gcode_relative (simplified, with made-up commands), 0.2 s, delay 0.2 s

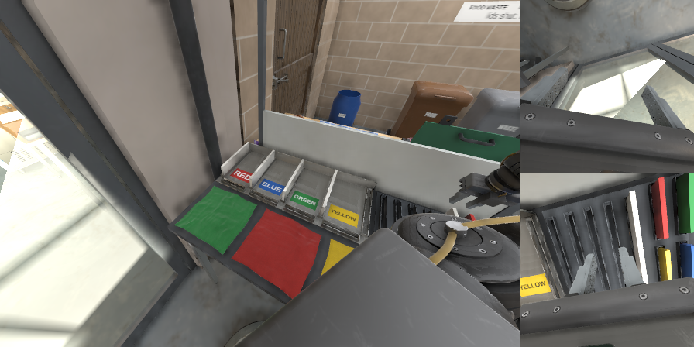R 74 -791 187, 14 -25 -96, -87 -49 0, 34. L 355 436 335, 0 0 -100, 0 100 0, 110. Base. Head -32 43. Camera 121 -44 642, 62 -38 -68, -52 -85 0

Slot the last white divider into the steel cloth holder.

T1 G91 G1 X-13.3 Y-7.8 Z2.9
